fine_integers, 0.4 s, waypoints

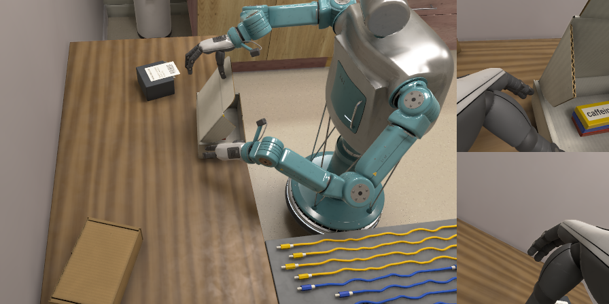R 662 -92 1051, 42 15 -90, 89 -27 37, 93, tips 2 -29 113, 21 79 125, 4 80 126. L 626 64 857, -13 -67 -73, -99 11 7, 96, tips 22 13 122, 21 -102 126, 4 -107 125. Base. Camera 948 870 1940, -24 -57 -79, -95 32 6
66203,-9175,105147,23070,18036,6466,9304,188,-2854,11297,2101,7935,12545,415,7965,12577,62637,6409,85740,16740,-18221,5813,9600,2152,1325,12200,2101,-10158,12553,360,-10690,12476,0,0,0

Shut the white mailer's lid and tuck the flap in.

68927,-11209,106931,23660,16653,6343,8886,931,-2678,11533,2104,7918,12543,413,7949,12573,62619,6360,84328,16835,-18525,6015,8719,342,607,12195,2119,-10494,12411,353,-10695,12471,3,3,1
